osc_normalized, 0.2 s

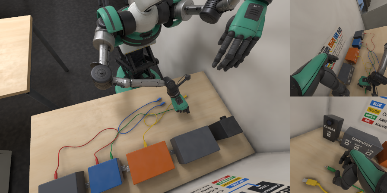R 614 10 772, 6 37 -93, 100 -7 4, 11, tips 18 28 106, 18 66 107, 6 43 74, -10 40 66, -22 39 60. L 595 -11 1220, 4 -7 -100, -61 78 -8, 96, tips 15 12 123, 21 -106 124, 4 -106 125, -13 -107 122, -28 -104 102. Base. Camera 740 -381 1516, -36 26 -90, 49 87 6

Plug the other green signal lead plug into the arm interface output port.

[-0.008, 0.049, -0.041, 0.012, -0.006, 0.001, 0.77, 0.000, 0.000, 0.000, 0.000, 0.000, 0.000, 0.000, 0.000, 0.000, 0.000, 0.000, 0.000, 0.000, 0.000, 0.000, 0.000, 0.000, 0.000, 0.000, 0.000, 0.000, -1.00, 0.000, 0.000, 0.000, 0.000, 0.000, 0.000, 0.000, 0.000, 0.000, 0.000, 0.000, 0.000, 0.000, 0.000, 0.000, 0.000, 0.000, 0.000]
